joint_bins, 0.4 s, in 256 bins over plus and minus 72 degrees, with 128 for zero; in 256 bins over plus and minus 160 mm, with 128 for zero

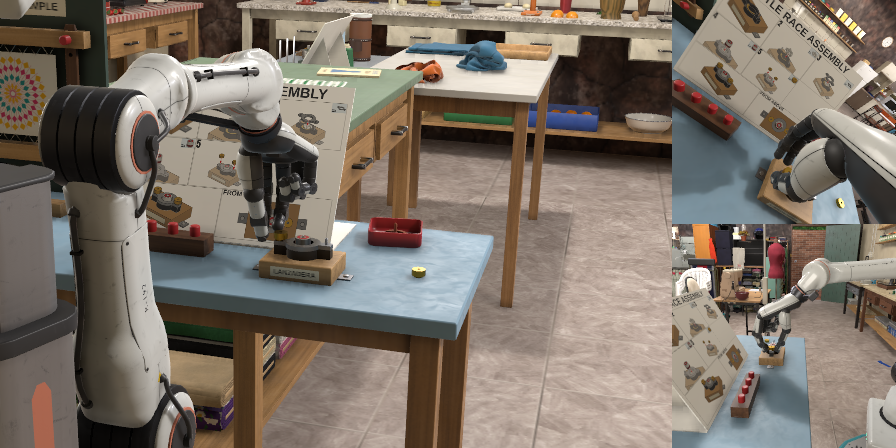R joints -16 -14 110 -13 51 -15, 545 162 877, 6 1 -100, 95 29 6, 21, tips 21 46 176, 33 88 178, 9 88 178, -14 57 93, -31 56 84. Torso joints 187. Base. Camera -699 -725 1334, 82 50 -29, 53 -85 3

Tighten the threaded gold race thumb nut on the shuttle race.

137 127 129 136 129 115 39 128 127 128 128 128 128 128 128 128 128 128 128 128 128 128 128 128 128 128
